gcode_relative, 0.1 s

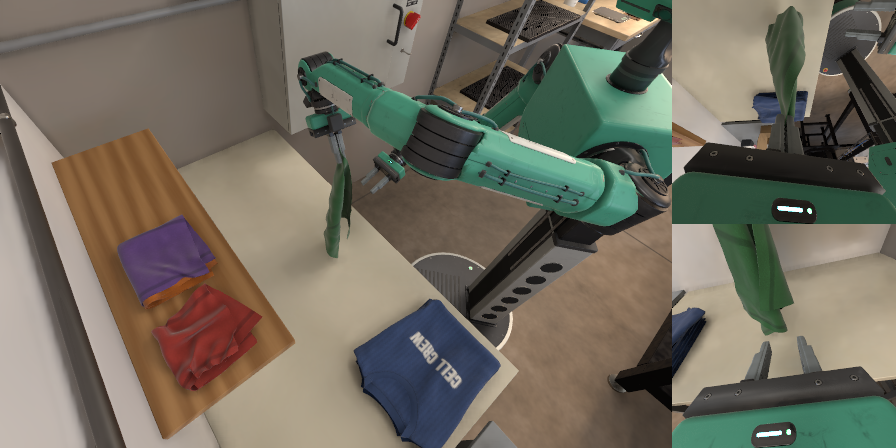R 547 -21 964, 59 70 -42, 77 -64 0, 39. L 635 132 1211, -37 34 -87, -80 -59 11, 2. Base. Camera 553 746 1776, 7 -58 -81, -98 -20 5

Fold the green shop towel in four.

T1 G91 G1 X1.7 Y0.2 Z0.9
T2 G91 G1 X0.8 Y0.4 Z-0.3 A-0.7 B0.1 C3.0 S0.0
